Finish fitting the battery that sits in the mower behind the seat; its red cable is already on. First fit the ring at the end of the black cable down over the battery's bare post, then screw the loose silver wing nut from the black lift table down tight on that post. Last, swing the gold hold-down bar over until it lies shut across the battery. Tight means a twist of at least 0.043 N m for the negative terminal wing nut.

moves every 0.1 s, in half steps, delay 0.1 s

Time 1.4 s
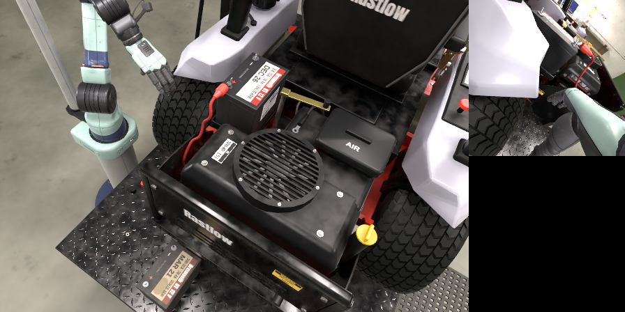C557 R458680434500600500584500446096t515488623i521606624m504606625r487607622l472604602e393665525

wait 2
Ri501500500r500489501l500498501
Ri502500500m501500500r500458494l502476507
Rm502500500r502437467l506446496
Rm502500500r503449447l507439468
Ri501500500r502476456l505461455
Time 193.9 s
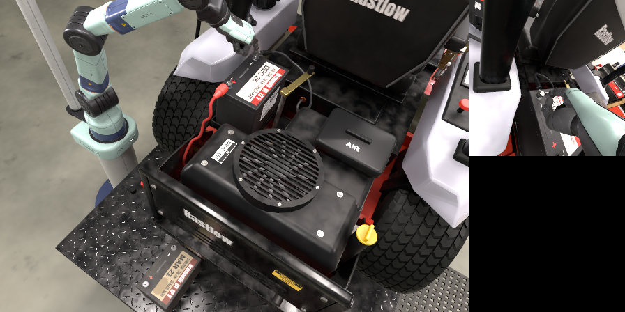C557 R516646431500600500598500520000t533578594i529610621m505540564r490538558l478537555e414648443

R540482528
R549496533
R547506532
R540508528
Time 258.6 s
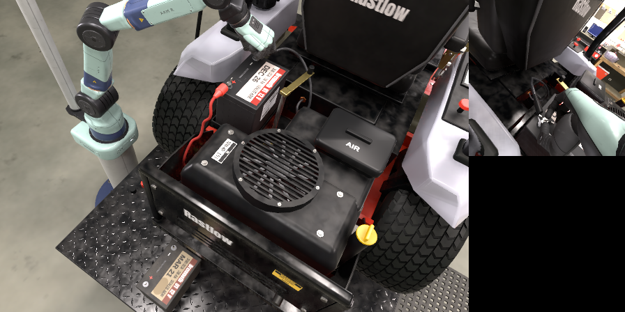C557 R532654439505599516597500474002t519534607i519556608m506545563r490543556l478542551e419648450

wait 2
R498502500
R498502500502498502500
R500504500
R500504500
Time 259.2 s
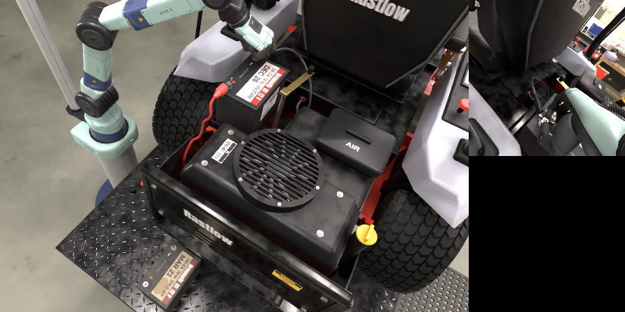C557 R532654439504598517597500474002t519534607i519556608m506545563r490543556l478542551e419648450

R500504500500500500500
R500504500
Rt499507496
R500504500
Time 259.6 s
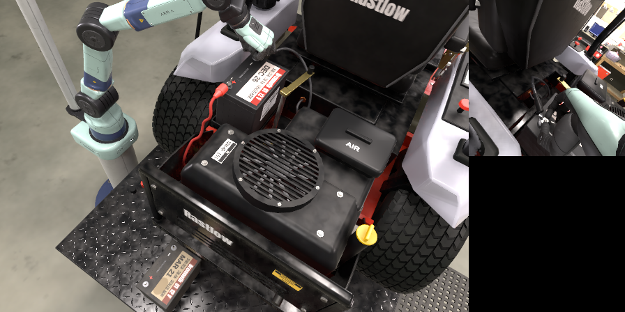C557 R532655439504598517597500475002t519534607i519556608m506545563r490543556l478542551e419648450

R500504500
hold
hold
R498502500
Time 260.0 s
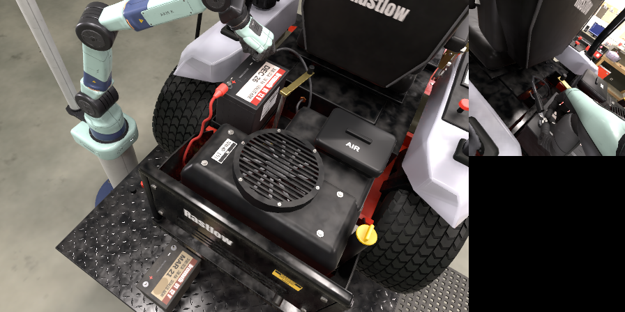C557 R532655439504598517597500475002t518534607i519556608m506545563r490543556l478542551e418648450

R498504500
hold
hold
R500500500
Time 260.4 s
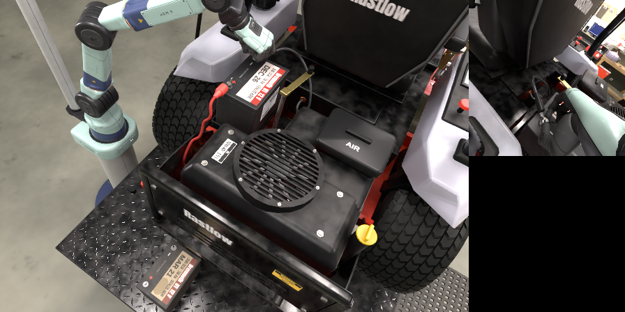C557 R532655439504598517597500475002t518534607i519557609m506545563r490543556l478542551e418648450

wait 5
Rt500504498i501495497
R498500500t500501500i500499500
Rt500498500i500502500
Rt500496500i500504500
hold
Rt500499500i499504500m500499504r500499502l500499501
Ri499502499m500500506r500498506l501498505
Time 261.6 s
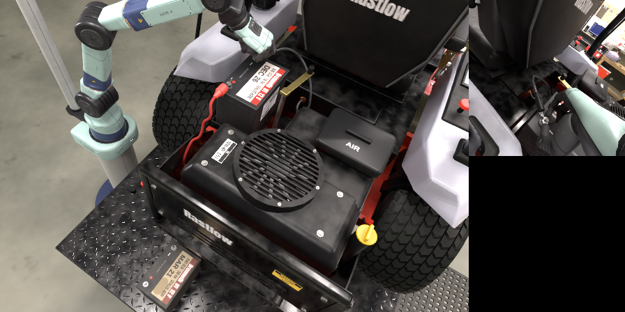C557 R532655439504598517597500475007t518531607i518561609m506544564r490542556l478542551e418648450

R500498502m500500506r500499504l500499504
R498498502m500500506r500498504l501498504
Rm500500502r500499505l501498503
R498492500m500500502l501499503
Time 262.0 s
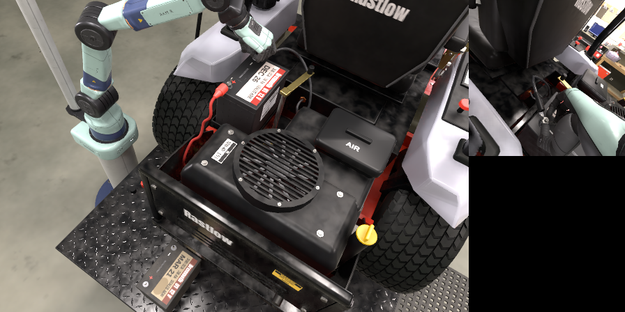C557 R532655439504598517597500475006t518532607i518562608m506544571r490540562l479539556e418648450

R500476500m500500502r500501503
R494462497498496500500m500499503r500500502l500500501
R482458494494486499500m500500502r500500501l500500501
R465462491490474499500m500500502l500500501
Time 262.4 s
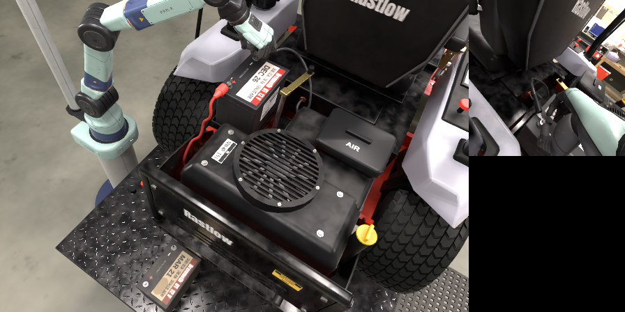C557 R531650439504599516597500477006t518531607i518562608m507543573r490540566l479539559e420648450

R453472490486464501500
R445480487484460501500
R443484487484458501500
R443488487486458501500
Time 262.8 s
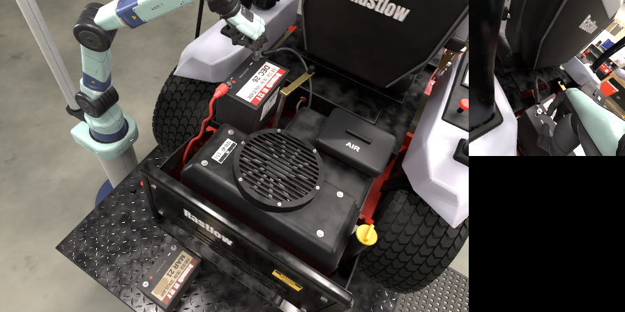C557 R522646437501600507600499500006t518531607i518562608m507543574r490540566l478539559e416647449

R447488487486460501500
R457492490488468501500
R474496494
R488498497498492500500
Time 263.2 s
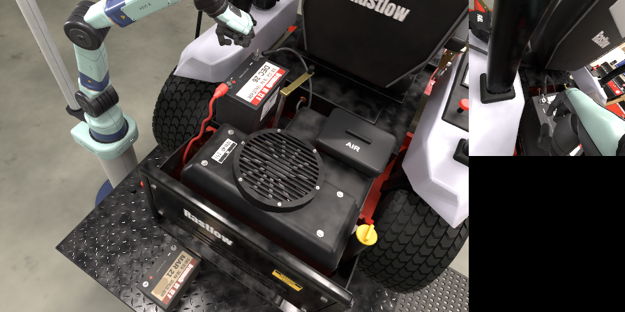C557 R514644435500600500598500520006t518531607i518562608m507543574r490540566l478539559e412646448

hold
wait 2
Rt501501500i500501501
Rt518509502i499511508m499498509r500499504l500500501
Rt538526497i498545509m497522541r499505528l500500512
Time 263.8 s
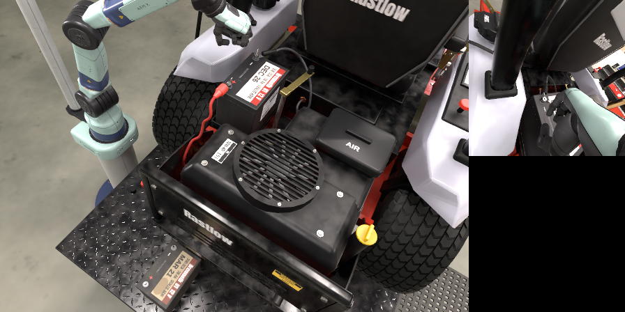C557 R513644434500600500598500521006t519532607i518563609m507543575r490540566l478539559e411646448

Rt544543486i504567497m495572548r495541553l495515536
Rt529553472i509564482m499604519r493594535l485556541
Rt501551468i509537480m501584490r494598503l480579516
Rt491532478i506514488r498560483l485567490
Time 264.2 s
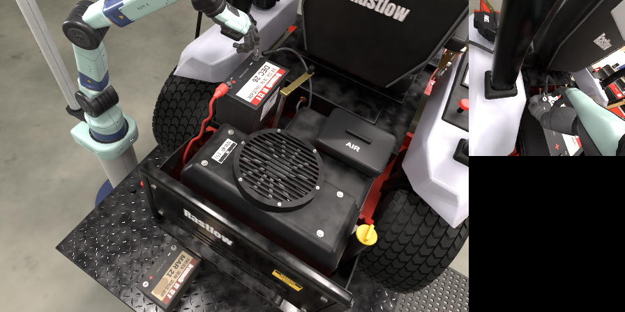C557 R513644434500600500598500521036t569580590i522635606m503627621r484604621l469571604e411646448

Rt492513490i503504496m501509493r500516488l492531483
Rt496498503i502495505m500487509r500495503l497507494
Rt495489512i502484515m500430517r502456518l501484510
Rt487483518i503477518m501397483r506411498l512441513
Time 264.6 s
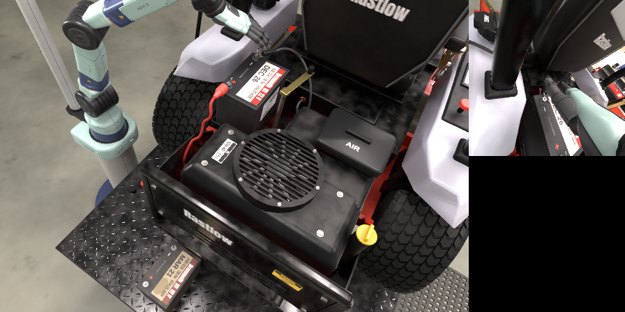C557 R513644434500600500598500521023t558601577i527639602m505639614r483635607l457619589e411646448

Rt478482514i502475516m501414448r507409459l520420481
Rt480487508i501485509m501460445r504444441l516439456
Rt487492505i500491504r502485459l511476458
Rt496497501
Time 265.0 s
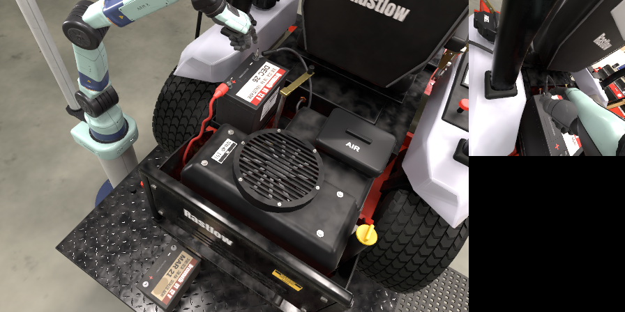C557 R513644434500600500598500521000t535581594i529613620m505539572r490536569l477536567e411646448

Rt499498500m500501495r500501494l501500494
R500502500m500501495r500502495l500501496
R500510500m500501496l500501496
R498516500l500500498
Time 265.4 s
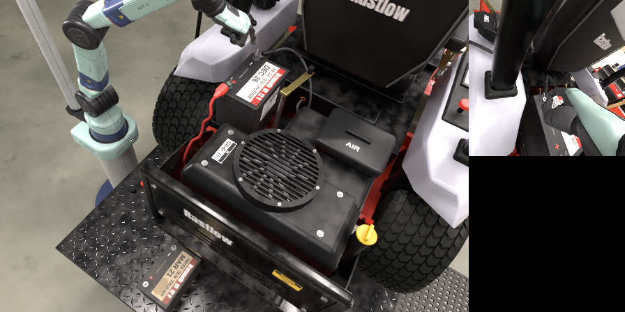C557 R513644434500600500598500521000t533579594i529610621m505540565r490538559l478537556e411646448

R498522500l500500499
R498524500
R500524500
R500520500
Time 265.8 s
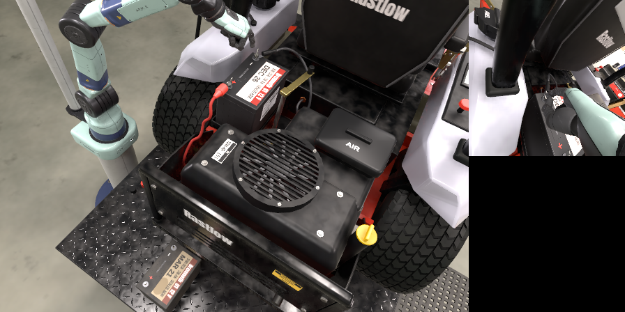C557 R513648434500600500598500521000t533578594i529610621m505540564r491538558l478537554e408645450

R502516500
R506512505
R511506511
R517502516
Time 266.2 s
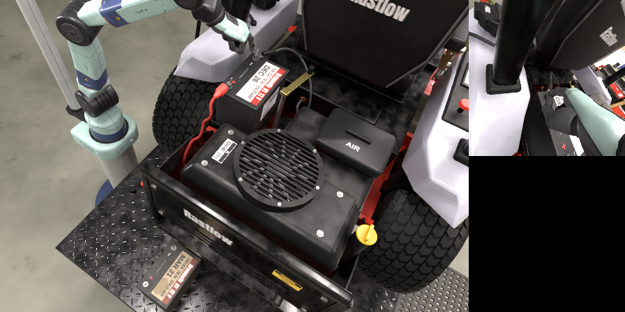C557 R514651435500600500598500521000t533578594i529610621m505540564r491538558l478537554e407645450

R521498512
R524498506
R524498496
R521498490
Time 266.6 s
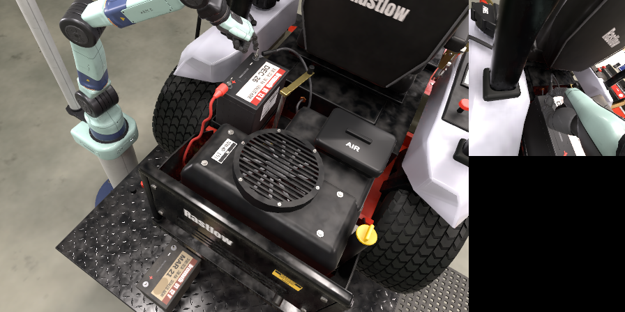C557 R517651437500600500598500521000t533578594i529609621m505540564r491538558l478537554e411646449

R518500484
R510500479i499501500
R504500476
R496502476
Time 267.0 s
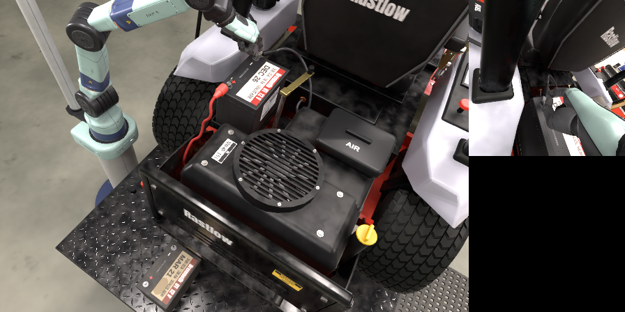C557 R520650434500600500598500521000t533578594i530610621m505540564r491538558l478537554e414647447

R488502479
R481502484i498499501
R477502492
R474504498
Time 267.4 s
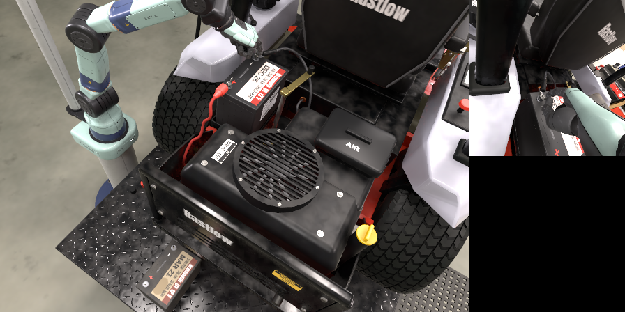C557 R518651431501600500598499521000t533578594i529613621m505540564r491538558l478537554e412647447

R475504508i499498501
R478502516
R488500525i501500500
R495498528
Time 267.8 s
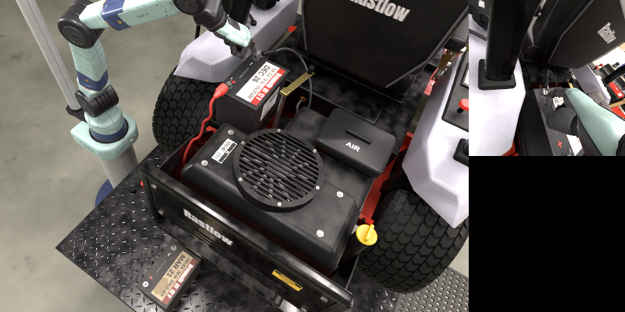C557 R514651432501600500598499521000t533578594i527612621m505540564r491538558l478537554e407645450

R508498527i502499500
R514496521
R521496516i503498500
R523496510i504497500
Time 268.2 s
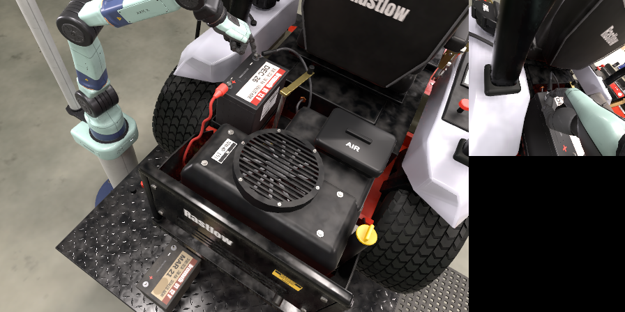C557 R515651436500600500598500520000t533578594i526611621m505540564r491538558l478537554e409645450

R524498502i504498500
R522500496i505501499
R519500488i505501499
R514502483i505502499
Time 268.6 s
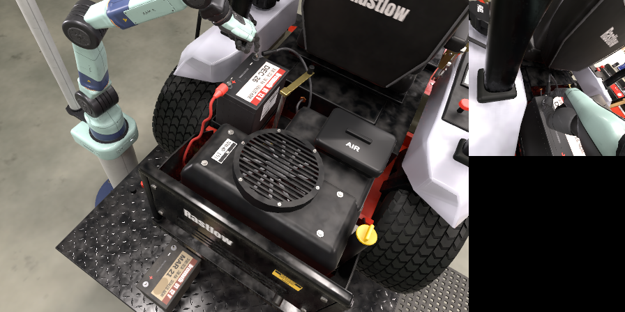C557 R519650435501600500598499520000t533578594i528605622m505540564r491538558l478537554e413647448

R506502478
R498504478i501504499
R490502479i499504499
R483502484i498503500
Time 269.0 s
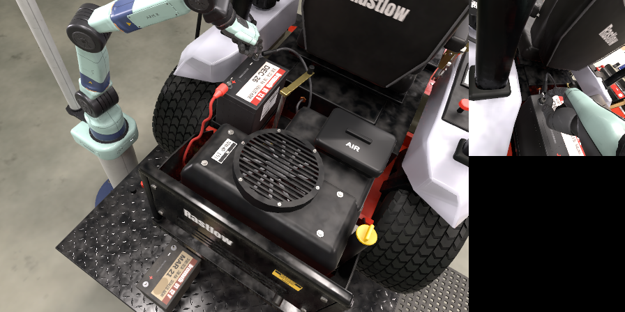C557 R519651432500600500598500521000t533578594i531608621m505540564r491538558l478537554e414647446

R477502490i498501500
R474502498
R475502508i498497501
R478502516
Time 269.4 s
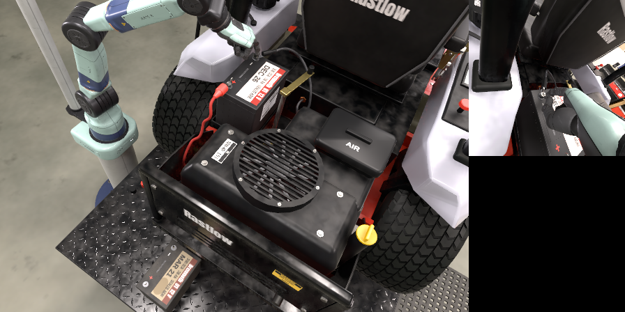C557 R516651430501600500598499521000t533578594i529612620m505540564r491538558l478537554e409646448

R488500525
R496498526i500498501
R506498527
R514498521i501500500
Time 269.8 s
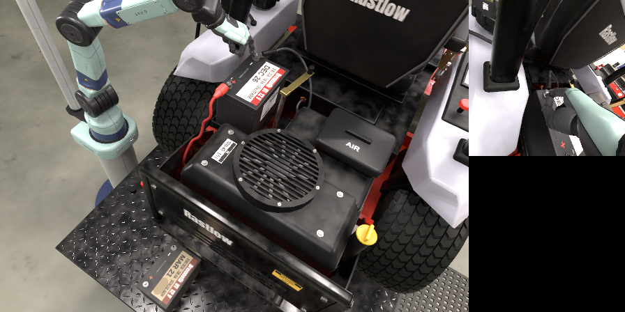C557 R514651434500600500598500521000t533578594i528608622m505540564r491538558l478537554e407645450

R521498516
R526498506i501502500
R524498498i502503499
R521498490
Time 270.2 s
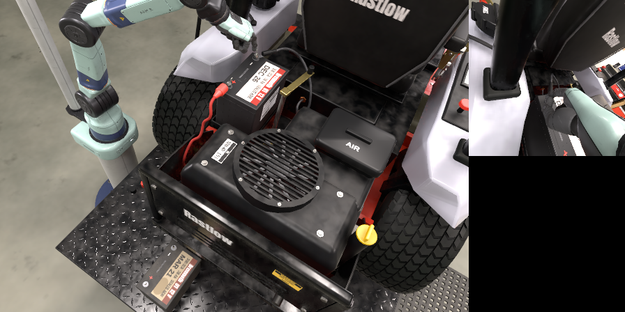C557 R517651437500600500598500521000t533578594i528608622m505540564r491538558l478537554e411646449

R518500484
R512500479i500502499
R504500476i499502499
R496502476
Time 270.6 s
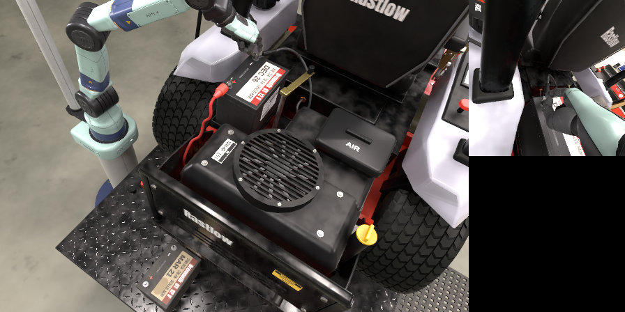C557 R520650434500600500598500521000t533578594i530610621m505540564r491538558l478537554e414647447

R490502479i498501500
R484504482
R477504490i497498501
R474506498
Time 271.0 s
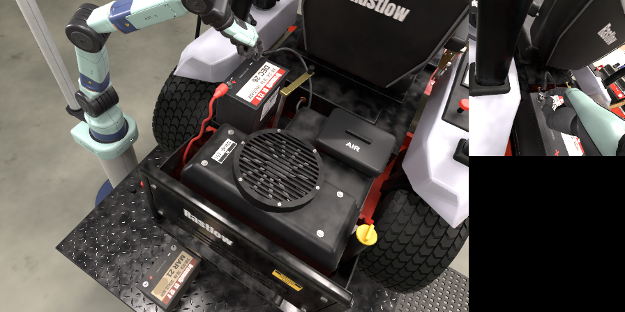C557 R518651431501600500598499521000t533578594i530614620m505540564r491538558l478537554e412647447

R475506508
R479506512i499495502
Ri500494502
R493500505i501495502
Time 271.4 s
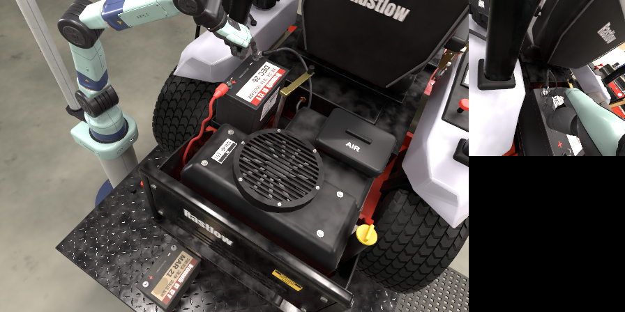C557 R514652432501600500598499521000t533578594i527611621m505540564r491538558l478537554e407645450

hold
hold
Ri501500500
Ri502501500
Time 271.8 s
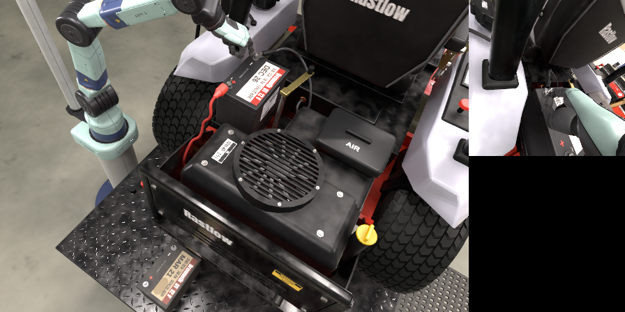C557 R514652432500600500598499521000t533578594i528607622m505540564r491538558l478537554e407645450

R502500504i502501499
R501500508
R501502512i501501499
R501502512i501502499
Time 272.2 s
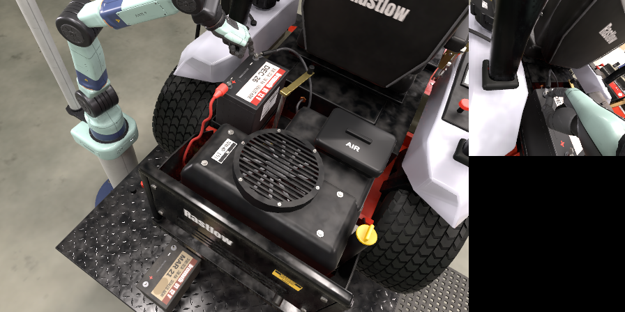C557 R514652433500600500598500521000t533578594i529607622m505540564r491538558l478537554e407645450

R501500512
R501500510
R501498510
R503500508i500501500
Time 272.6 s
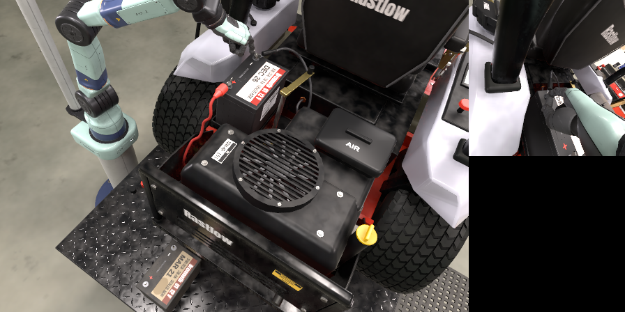C557 R514652435500600500598500521000t533578594i529608621m505540564r491538558l478537554e407645451

R503500508
R505500509i500502500
R505500509
R505500507i500502499
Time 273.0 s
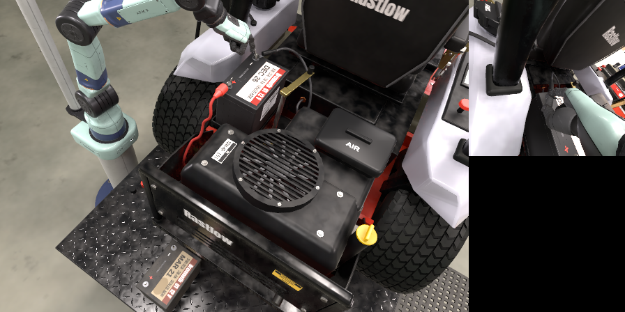C557 R514652436500600500598500521000t533578594i529609622m505540564r491538558l478537554e407645451

R504500504
R506500505
hold
R506500503
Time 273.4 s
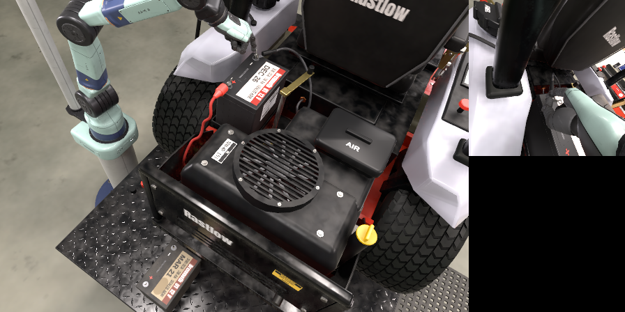C557 R515652437500600500598500521000t533578594i529610621m505540564r491538558l478537554e408645451

R506500503
R506500503
R506500503i501502500
R506500501
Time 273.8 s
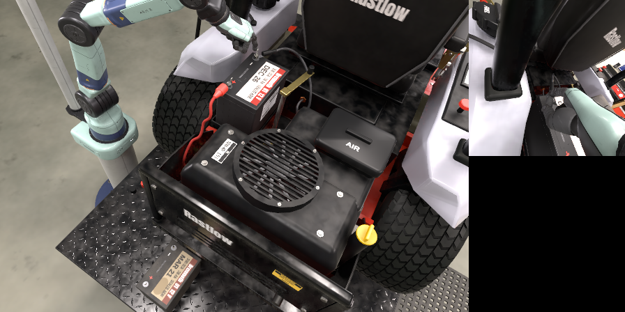C557 R516652437500600500598500521000t533578594i529610621m505540564r491538558l478537554e409645450

R506500501
R506500501i500502499
R506500501i499500500
R506500501i499499500
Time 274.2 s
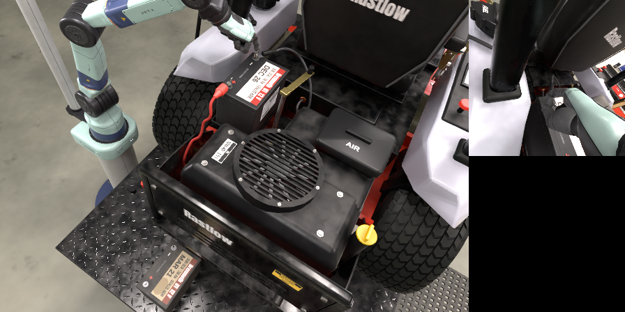C557 R517652438500600500598500521000t533578594i530611621m505540564r491538558l478537554e410646450

R506500499
R506500499i500501499
R506500499i500500499
R506500499
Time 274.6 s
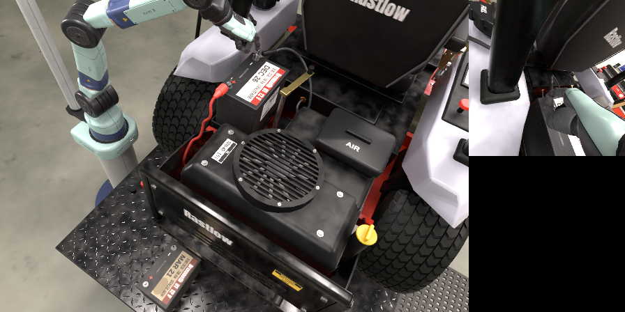C557 R518652437500600500598500521000t533578594i529610621m505540564r491538558l478537554e411646449

hold
Ri499501500
hold
hold
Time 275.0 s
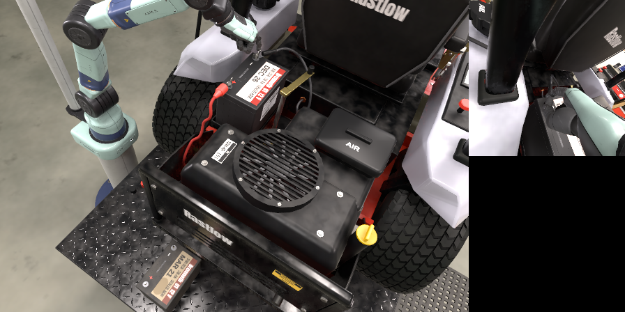C557 R519652437500600500598500521000t533578594i529609621m505540564r491538558l478537554e411646449

Ri500500501
hold
R498496500
R492484499i500501500
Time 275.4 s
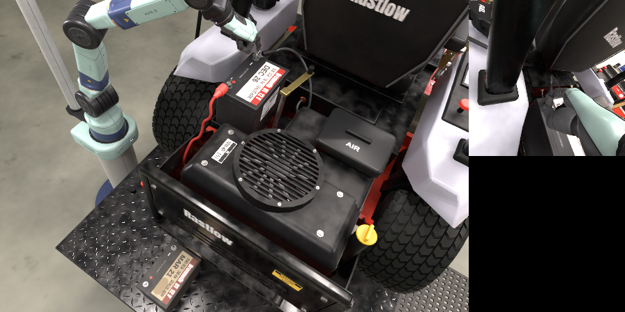C557 R519651437500600500598500521000t533578594i529610622m505540564r491538558l478537554e411646449

R489478493
R492480481i500500499
R495490467
R497500462
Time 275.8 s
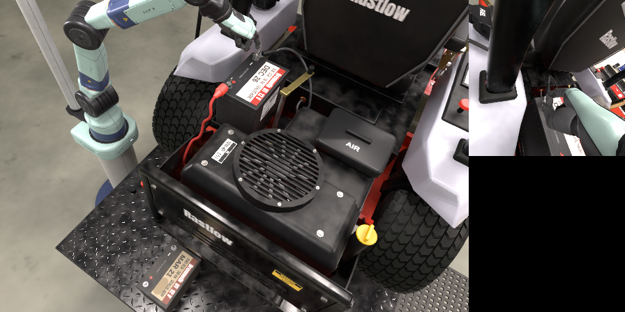C557 R517648435501600500598499521000t533578594i529610621m505540564r491538558l478537554e412647448

R497510466
R494520479
R493522493
R492516501
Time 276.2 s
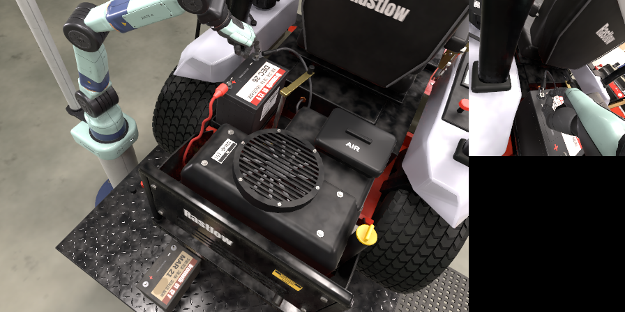C557 R516651430500600500598500521000t533578594i529610621m505540564r491538558l478537554e411646447

Ri500499501
hold
hold
hold
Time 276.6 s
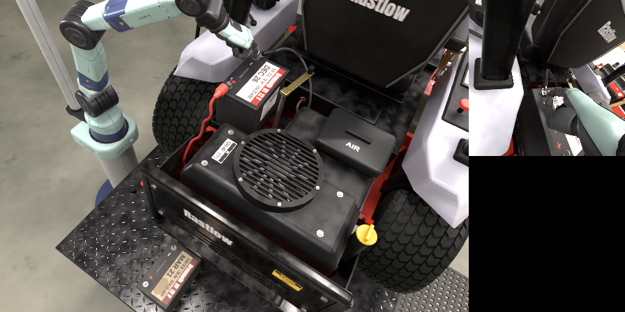C557 R516652430501600500598499521000t533578594i528610621m505540564r491538558l478537554e410646448

Ri501499500
R496500504
R493500505
R491500507
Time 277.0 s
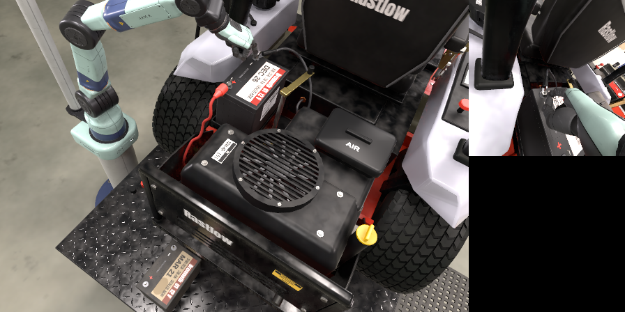C557 R515652431500600500598500521000t533578594i528610621m505540564r491538558l478537554e409646448

R491500507i501499501
R491498509
R493498511
R497500512i501500500
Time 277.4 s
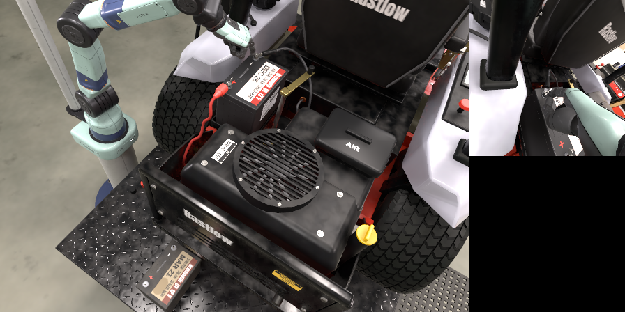C557 R514652432500600500598499521000t533578594i529609622m505540564r491538558l478537554e408645450

R499500512
R499500510
R499500510i501501499
R499500508
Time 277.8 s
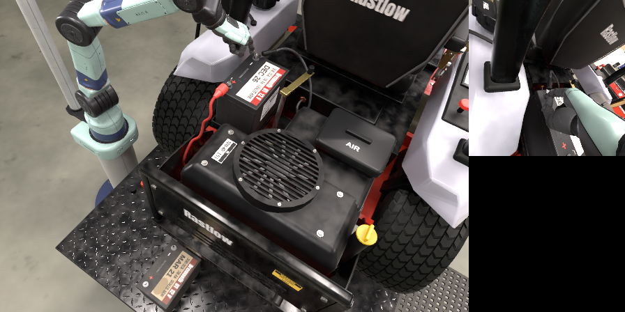C557 R514652434500600500598500521000t533578594i529609622m505540564r491538558l478537554e407645450

R501500508
R501500506
R503500506
R503500506
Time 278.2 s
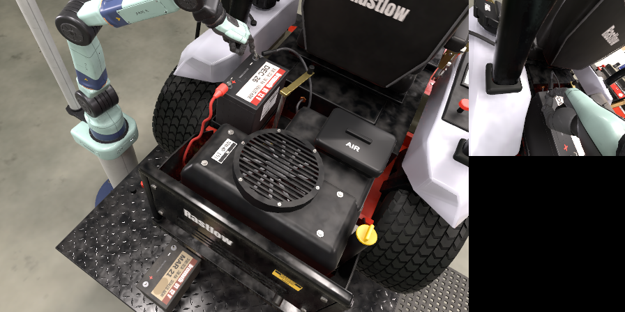C557 R514652435500600500598500521000t533578594i529609621m505540564r491538558l478537554e407645451

R503500506
R503500506
R504500504
R506500505
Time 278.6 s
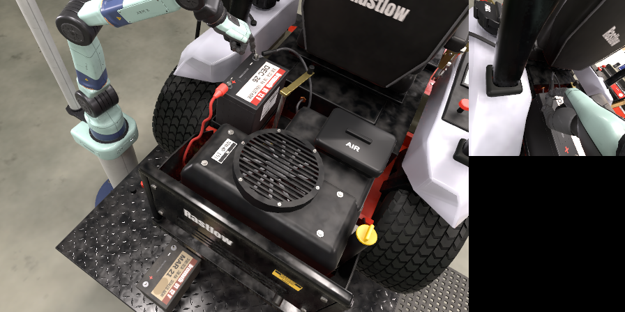C557 R515652436500600500598500521000t533578594i529609621m505540564r491538558l478537554e407645451

R506500505
R506500505
R506500505i500502499
R506500505
